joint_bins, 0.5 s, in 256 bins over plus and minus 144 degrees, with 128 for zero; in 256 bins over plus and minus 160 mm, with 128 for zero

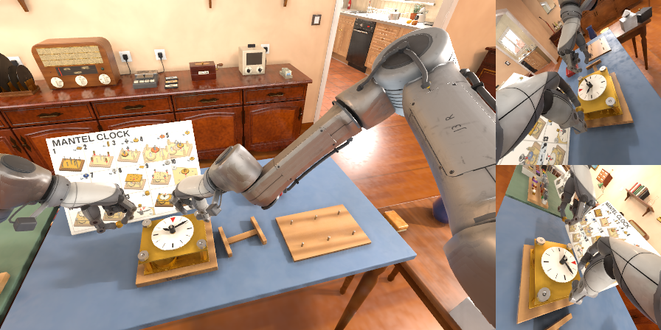R joints 98 48 -119 118 18 -27 92, 585 -3 144, 8 6 -99, 63 77 10, 15, tips 16 29 122, 18 73 124, 7 47 80, -11 43 71. L joints 98 66 -127 104 -8 20 90, 594 170 158, 2 -9 -100, -30 95 -9, 3, tips 17 -37 122, 19 -63 124, 7 -48 68, -11 -47 60. Torso joints 725. Base. Camera 138 -22 637, 76 -23 -61, -28 -96 0

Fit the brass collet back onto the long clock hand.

134 136 117 123 126 156 113 37 128 128 128 128 128 128 128 128 128 128 128 128 129 118 130 128 130 122 132 1 128 128 128 128 128 128 128 128 128 128 128 128 128 128 128 128
